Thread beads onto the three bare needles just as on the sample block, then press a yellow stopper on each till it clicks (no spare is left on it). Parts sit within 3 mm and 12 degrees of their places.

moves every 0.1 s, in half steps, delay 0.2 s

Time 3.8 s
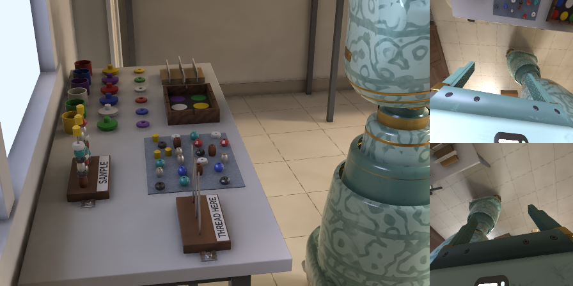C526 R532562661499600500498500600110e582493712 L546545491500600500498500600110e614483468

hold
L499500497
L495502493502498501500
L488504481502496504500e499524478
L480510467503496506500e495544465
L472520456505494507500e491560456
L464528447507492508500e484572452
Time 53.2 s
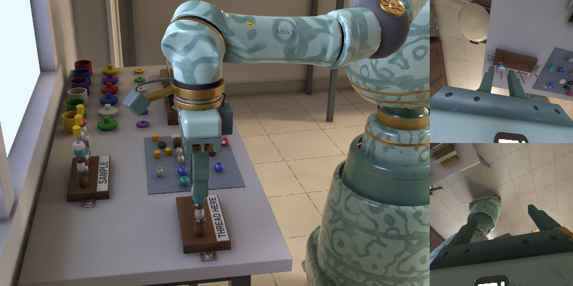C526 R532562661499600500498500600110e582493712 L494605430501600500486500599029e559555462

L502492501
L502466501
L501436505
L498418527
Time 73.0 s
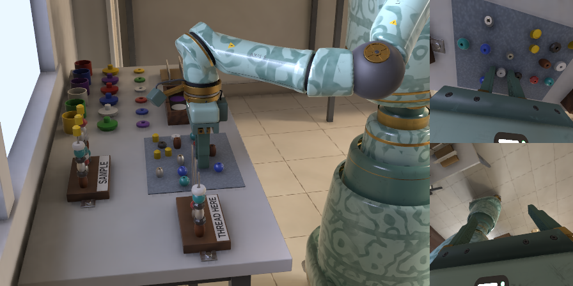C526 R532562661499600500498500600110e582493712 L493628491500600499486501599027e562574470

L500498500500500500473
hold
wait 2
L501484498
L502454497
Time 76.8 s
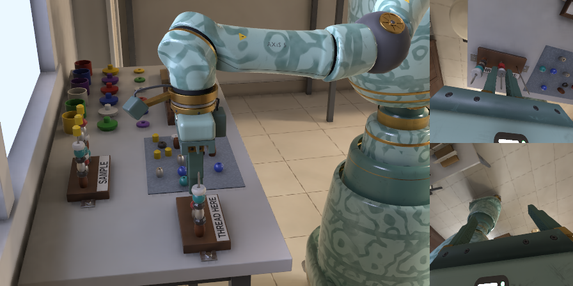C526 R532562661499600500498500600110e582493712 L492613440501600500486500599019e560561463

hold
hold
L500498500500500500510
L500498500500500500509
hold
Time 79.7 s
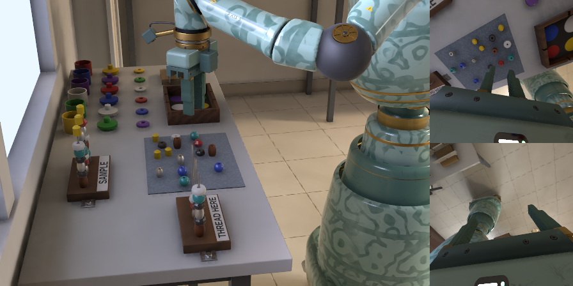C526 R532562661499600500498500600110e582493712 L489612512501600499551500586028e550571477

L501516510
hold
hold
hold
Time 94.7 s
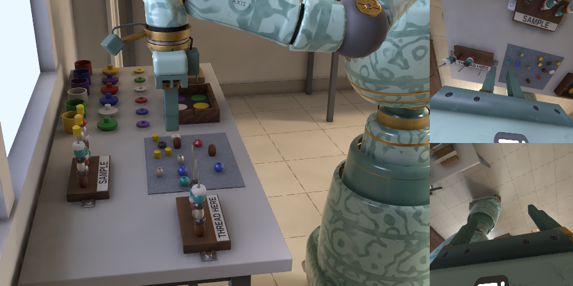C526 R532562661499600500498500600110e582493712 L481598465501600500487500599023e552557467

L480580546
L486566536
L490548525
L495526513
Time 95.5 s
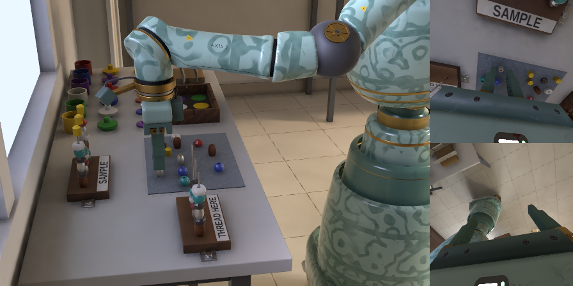C526 R532562661499600500498500600110e582493712 L475623479501600500487500599023e546568478

L500522500
L500524500
L501518498
L502510501
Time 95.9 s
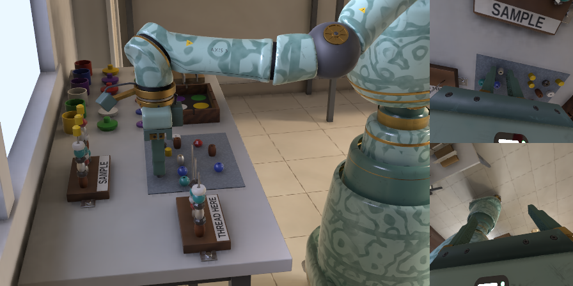C526 R532562661499600500498500600110e582493712 L475626480501600500487500599023e546569479

hold
hold
hold
L501498498499498502477
hold
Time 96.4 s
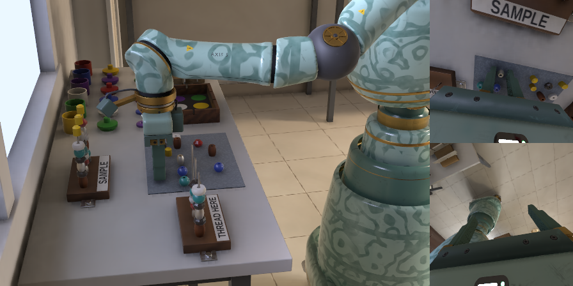C526 R532562661499600500498500600110e582493712 L475628480501600500487500599023e546570480

L500500500500500500500
hold
L502482501
L503452499
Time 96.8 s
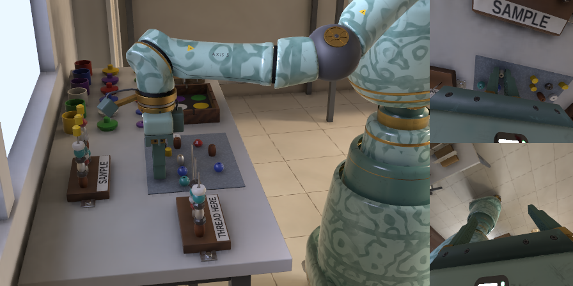C526 R532562661499600500498500600110e582493712 L475628479500600500486501599012e547570480

L508426486
L515412470
L524412451
L530422436501500498500
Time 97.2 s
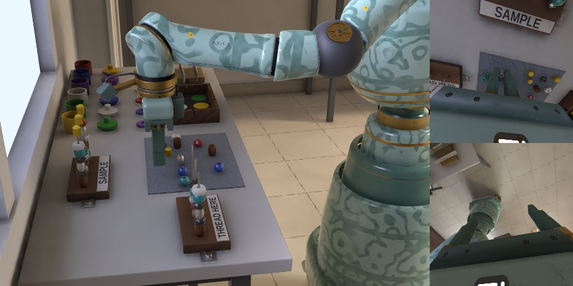C526 R531562661499600499498500600110e582493712 L475619478500600499486501599012e547567476

L534434425
L536446417
L539458412
L541472408
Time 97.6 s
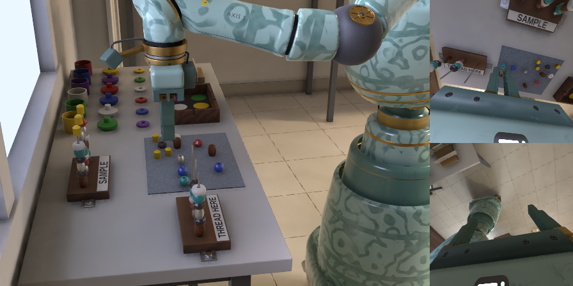C526 R532562661499600499498500600110e582493712 L481601465500600500486500599012e552559468

L537486415
L530502432
L518508457
L508504482
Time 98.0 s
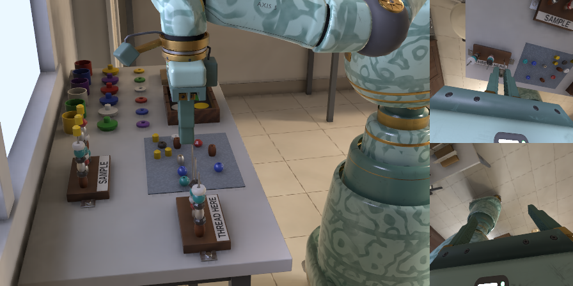C526 R532562661499600499498501600110e582493712 L490595446500600501486499599012e559554461

L502500497
hold
hold
L500500500
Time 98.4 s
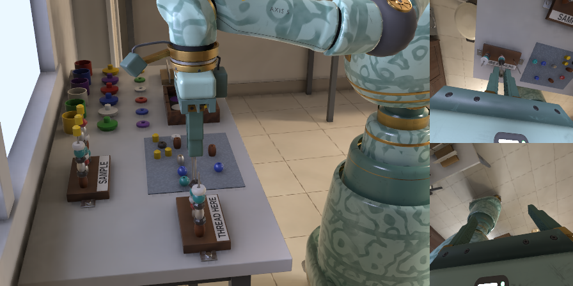C526 R532562661499600499498500600110e582493712 L492596440500600500486500599012e561554460

L500502500
L500506500
L502508501
L502508501
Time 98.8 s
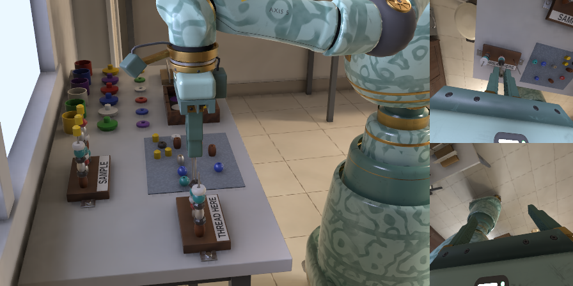C526 R532562661499600500498500600110e582493712 L492597440500600500486500599012e560554460

L500508500
L500506500
hold
hold
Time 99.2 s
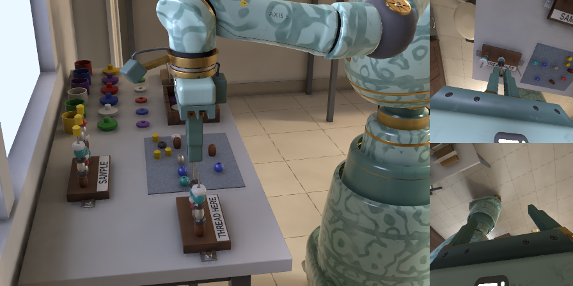C526 R532562661499600500498500600110e582493712 L492599440501600500486500599012e560554460

hold
L500530500
L500558500
L500542500
L500512500
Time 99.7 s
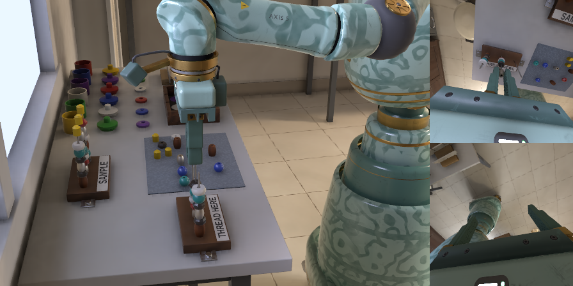C526 R532562662499600499498500600110e582493712 L492601440501600500486500599012e561556461

hold
hold
L500500500500500500516
hold
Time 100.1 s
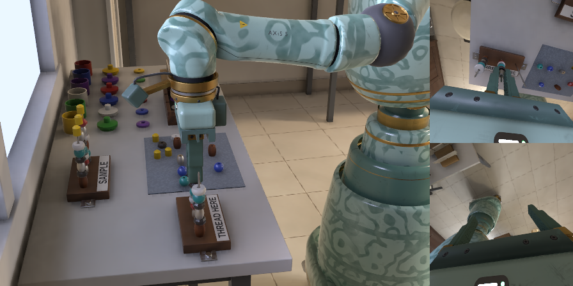C526 R532562661499600499498500600110e582493712 L492607440501600500486500599012e561558461

hold
hold
L502492501
L502468501500506500500
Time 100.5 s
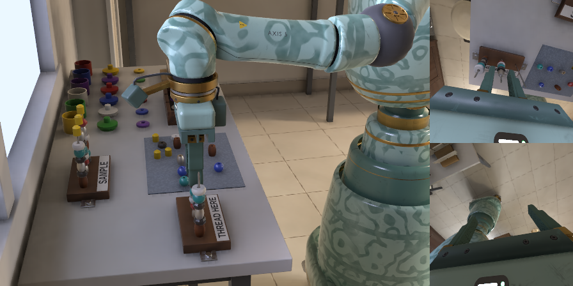C526 R532562661499600500498500600110e582493712 L492607440501600500486500599028e561558461

L501440503500510500500
L498422515500512500500
L494416531500512500500
L488430553500512500500
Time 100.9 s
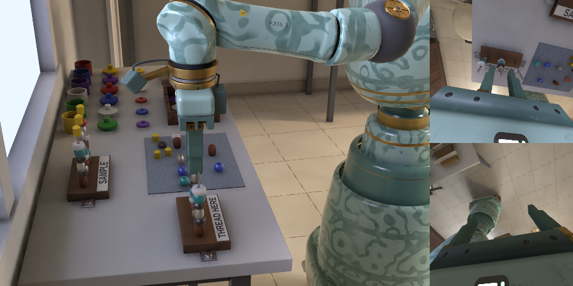C526 R532562661499600500498500600110e582493712 L492600441500600500490500600028e561555460

L482450575501514498500
L480478587501514498500e475502516
L477500593500512500500e475512520
L476518594500512500500e474518524
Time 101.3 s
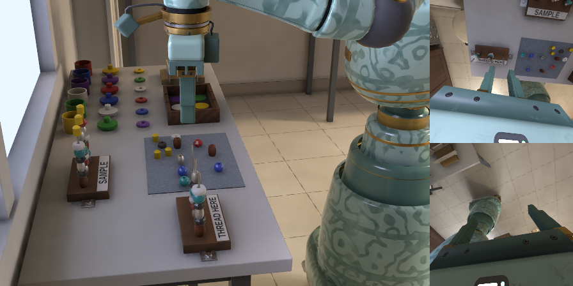C526 R532562661499600500498500600110e582493712 L489585452500600500500500600028e558550460

L478528591503512499500e472522528
L480538587503512499500e473528531
L479544585500512500500e474532533
L479550580500512500500e475536539
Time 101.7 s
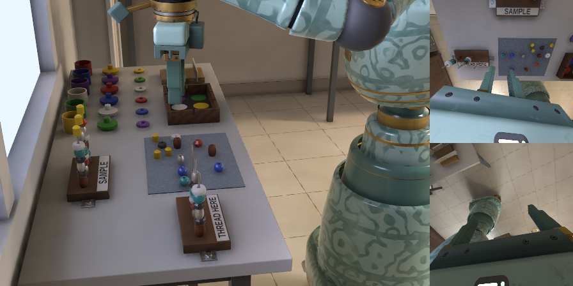C526 R532562661499600500498500600110e582493712 L483588472501600500510500600028e552554466

L481556577502514501500
L480562574502514501500
L481566570500512500500
L482570563499512502500
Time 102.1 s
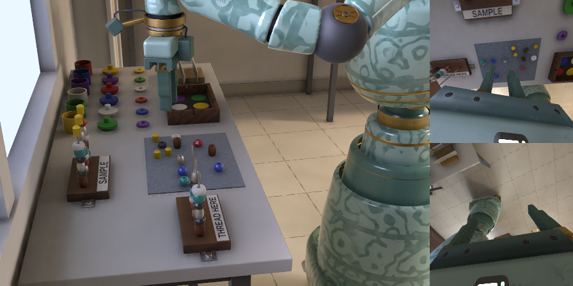C526 R531562661499600500498500600110e582493712 L478599490501600500519500598028e546561474

L485570558499512502500
L489560547
L493546533
L495526516
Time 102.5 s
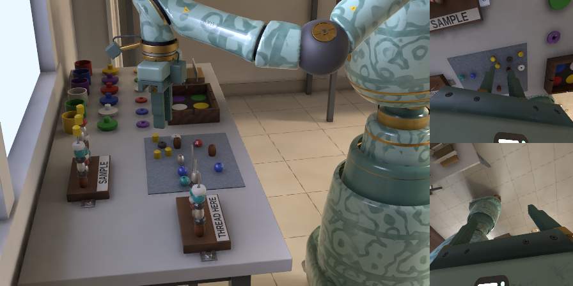C526 R531562661499600500498500600110e582493712 L474615505501600499529500596028e543570485

hold
hold
hold
L500514500
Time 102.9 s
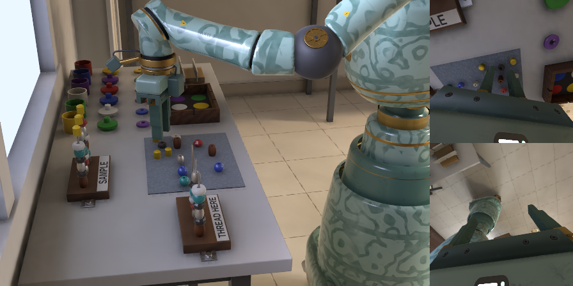C526 R532562661499600500498500600110e582493712 L473622509501600499529500596028e542573489

L500528500
L502530501
L503524499
L501512498
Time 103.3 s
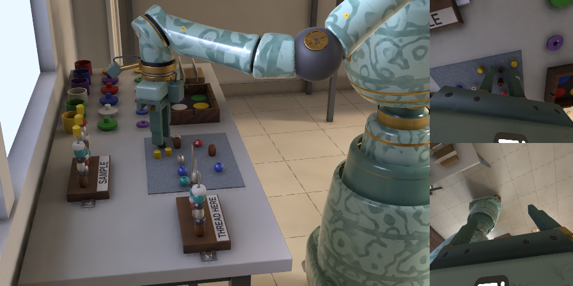C526 R532562661499600500498500600110e582493712 L473626509501600499529500596028e542574490

L500502500
hold
hold
L500500500502500501472
hold
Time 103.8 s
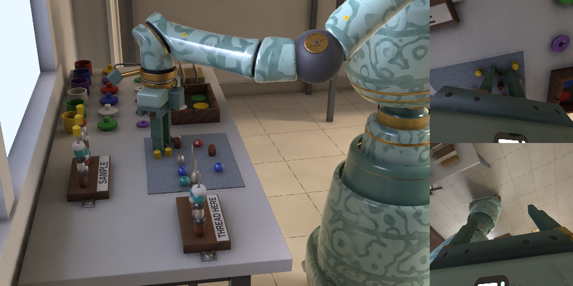C526 R532562661499600499498500600110e582493712 L473628509501600499529500596028e542575490

L503498499500500500500
hold
L501482498
L502452497
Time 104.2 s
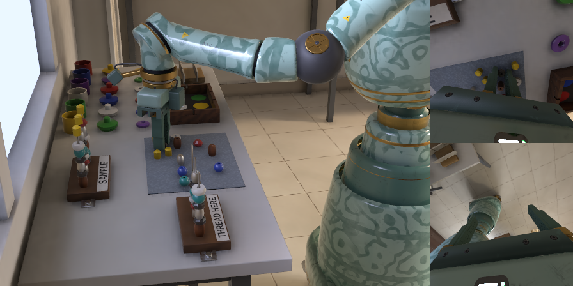C526 R532562661499600500498500600110e582493712 L473628509500600500529500596017e543575490

L508428479500496500500
L515420453500486500500
L521424431501478498500e516468449
L526434418501478498500e521468448
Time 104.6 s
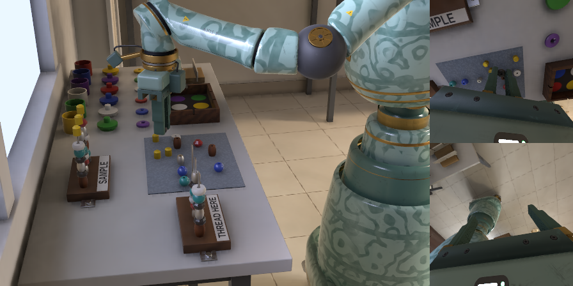C526 R531562662499600499498501600110e582493712 L474617506500600500527500596017e543572486

L527444409501478498500
L529450406501476498500
L530456404500476500500
L529464401498478499500
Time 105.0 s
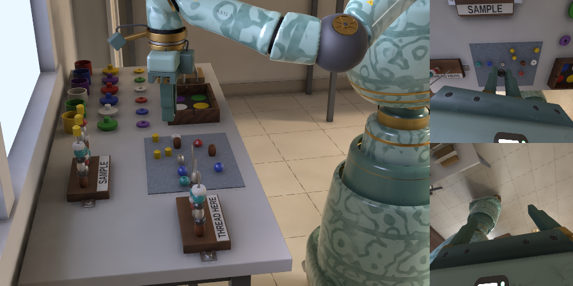C526 R532562661499600499498501600110e582493712 L480603487500600500510500600017e548565474

L528474399498478499500
L529484397500478500500
L528494408500482500500e528492479
L521502427
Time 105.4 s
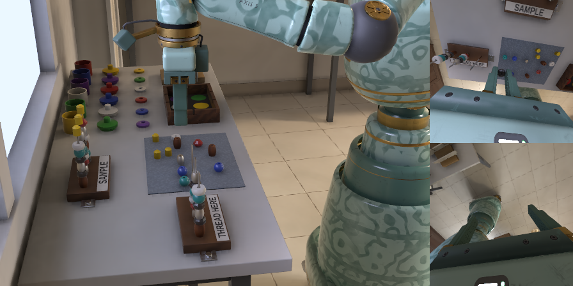C526 R532562661499600499498501600110e582493712 L486596465500600500492500600017e556557464

L514506455
L507504481
hold
hold
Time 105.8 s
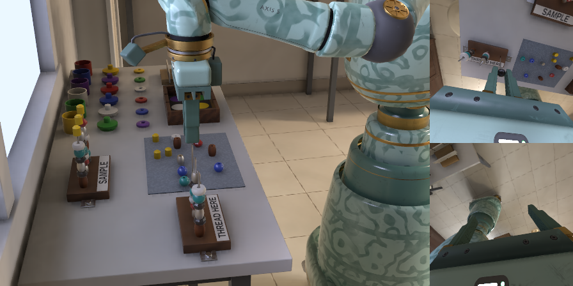C526 R532562661499600499498501600110e582493712 L491596452501600500486500599017e560556461

hold
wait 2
L500502500
L500504500
L500506500
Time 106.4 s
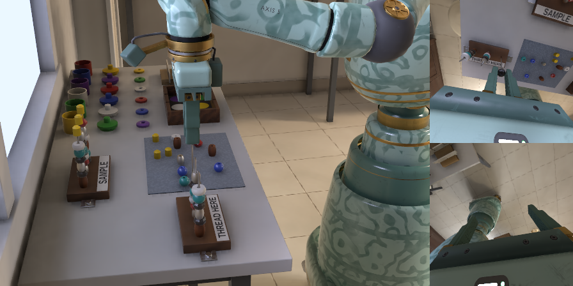C526 R532562661499600500498500600110e582493712 L491596451500600500486500599017e561556461

L500508500
L500508500
L502508501
hold
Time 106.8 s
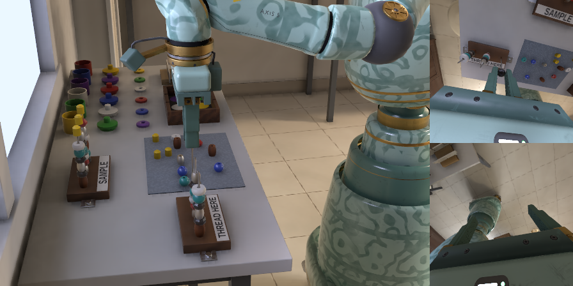C526 R532562661499600500498500600110e582493712 L490598451501600500486500599017e560557461

hold
hold
L500526500
L500554500
L500562500
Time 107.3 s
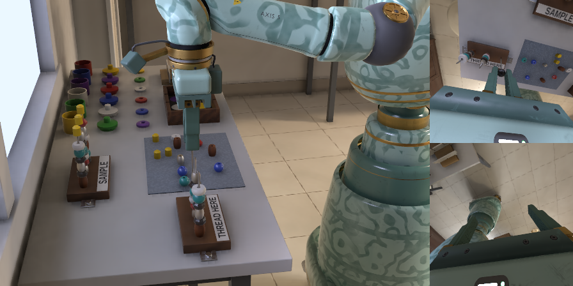C526 R532562661499600500498500600110e582493712 L491599452500600500486500599017e561557461

L500560500
L500552500
L500542500
L500524500
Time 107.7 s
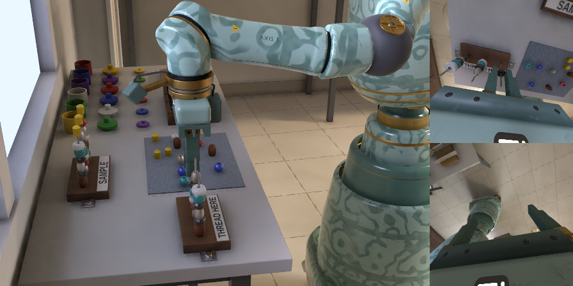C526 R532562661499600500498500600110e582493712 L491612452501600500486500599017e561563463

hold
hold
hold
L500498500500500500510
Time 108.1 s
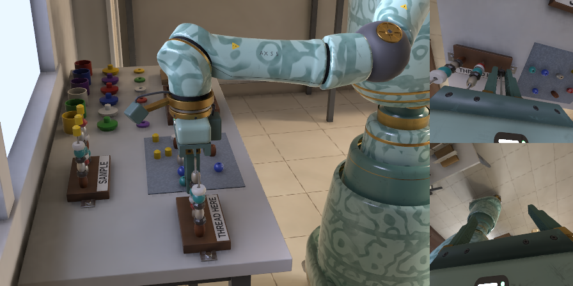C526 R532562661499600500498500600110e582493712 L491618451501600500486500599017e561565464

L500498500500500500509
hold
hold
L502482501
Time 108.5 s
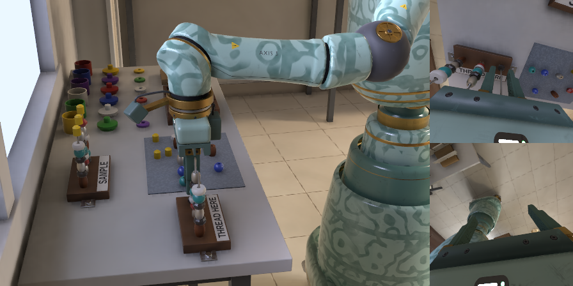C526 R532562661499600500498500600110e582493712 L490618451501600500486500599026e561565464

L502452501
L503424499
L502406501
L500404512
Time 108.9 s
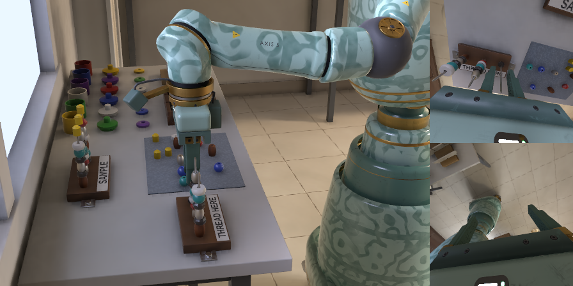C526 R531562661499600500498500600110e582493712 L490611452501600500486500599026e561563463

L496410530
L492444551
L486502568
L484552567e485538522
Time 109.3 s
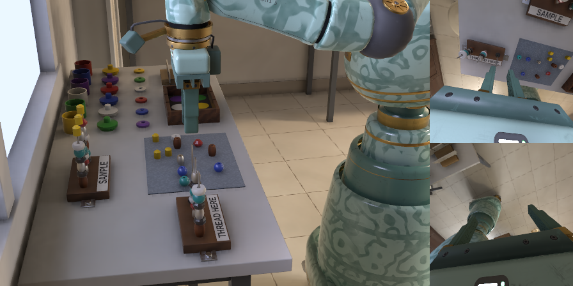C526 R532562661499600500498500600110e582493712 L490591456500600500486500599026e560555461

L488582553
L492594537
L496596523
L496590514
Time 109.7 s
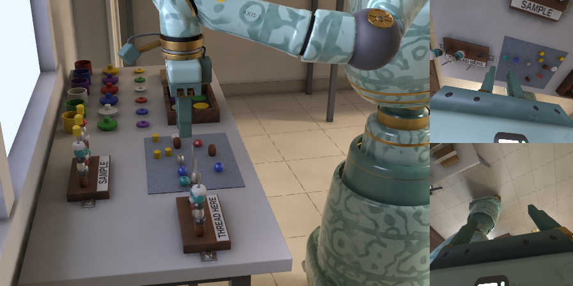C526 R531562661499600500498500600110e582493712 L486604469501600500486500599026e557560464

L499572506
L501546503
L502518501
hold
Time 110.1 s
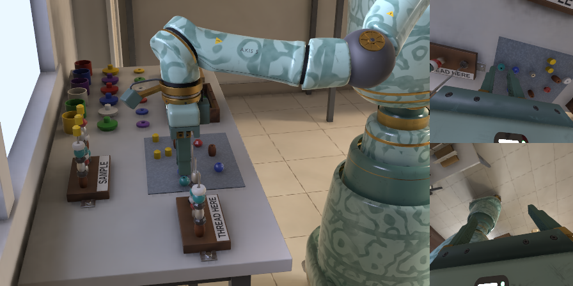C526 R531562661499600500498500600110e582493712 L486622472501600500486500599026e558569469

hold
hold
L500510500
L498520499
L500522500
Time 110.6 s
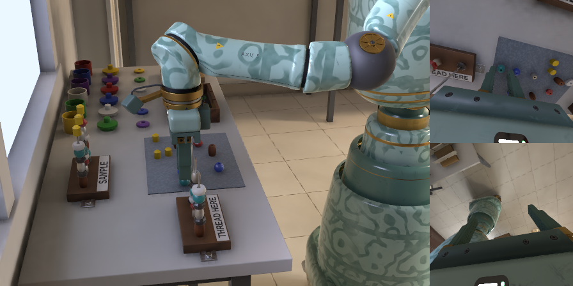C526 R532562661499600500498500600110e582493712 L486623472501600500486500599026e558570469

L500518500
L500510500
hold
hold
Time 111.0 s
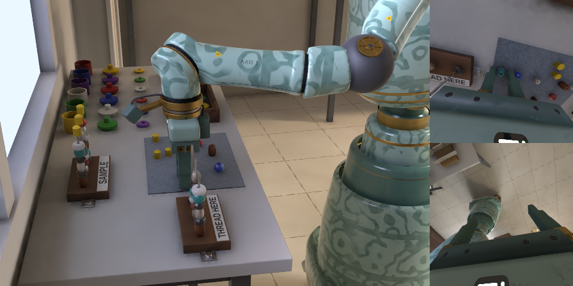C526 R532562661499600500498500600110e582493712 L486628472501600500486500599026e558572471

L502500501499500502474
hold
hold
hold
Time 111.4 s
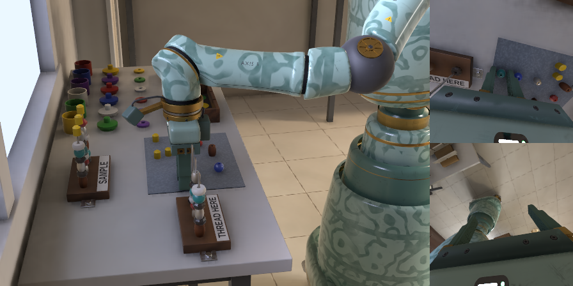C526 R532562661499600500498500600110e582493712 L486628472500600499486501599018e558572471

L500494500
L501468498
L501440498
L504422493501500498500
L506410485
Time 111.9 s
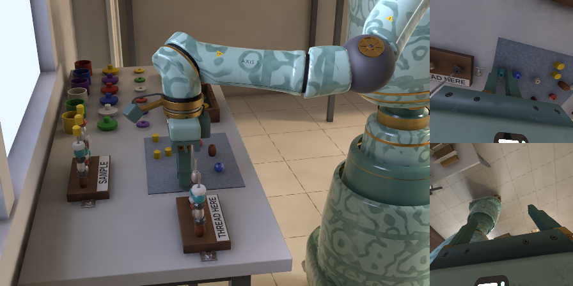C526 R531562661499600500498500600110e582493712 L486625471500600499486501599017e558571470

L509408473
L511414460e502462480
L513428445
L514446432
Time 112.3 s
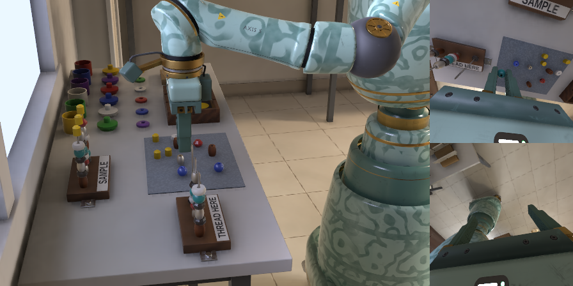C526 R531562661499600500498500600110e582493712 L487606468500600500486500599017e558563465

L514476436
L512504451
L507510472
hold
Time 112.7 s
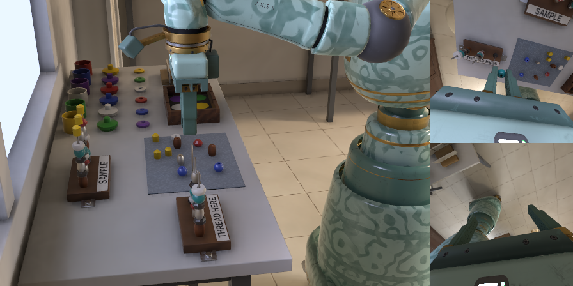C526 R532562661499600500498500600110e582493712 L490595455501600501486500599017e560556461

hold
hold
hold
L500502500
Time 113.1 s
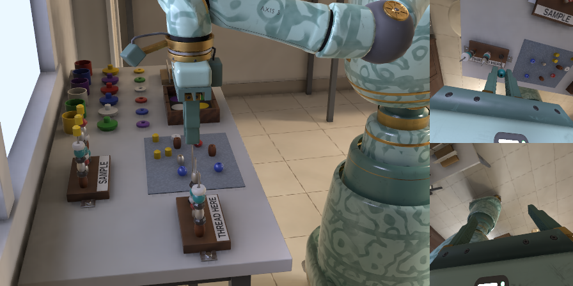C526 R532562661499600499498500600110e582493712 L491596451501600500486500599017e560557461

L500504500
L502506501
L502506501
L500508500
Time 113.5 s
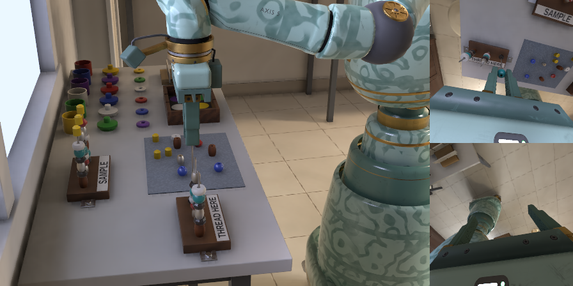C526 R532562661499600500498500600110e582493712 L491597451501600500486500599017e560557461

L500508500
hold
hold
L502500501
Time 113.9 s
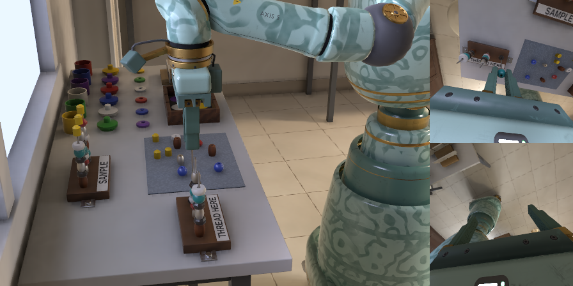C526 R532562661499600500498500600110e582493712 L491599452501600500486500599017e560558461

hold
L500504500
L500526500
L500550500
L500560500
L500560500
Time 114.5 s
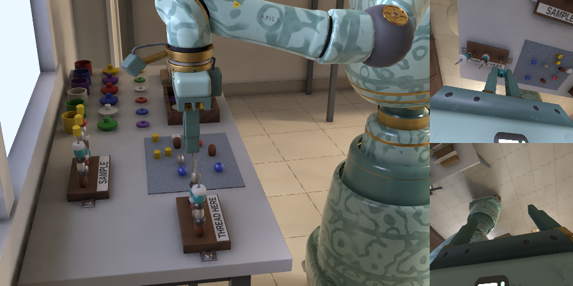C526 R532562661499600500498500600110e582493712 L491602452501600500486500599017e561559462

L500552500
L500542500
L500524500
hold
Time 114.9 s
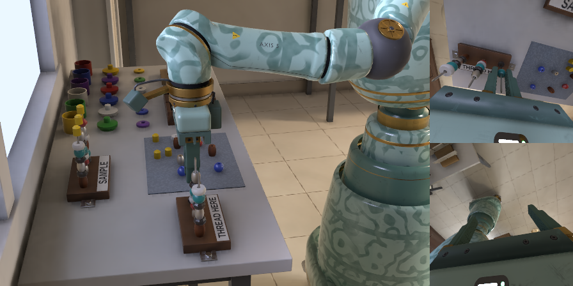C526 R532562661499600500498500600110e582493712 L491615452501600500486500599017e561564464

hold
hold
L500498500500500500510
L500498500500500500508
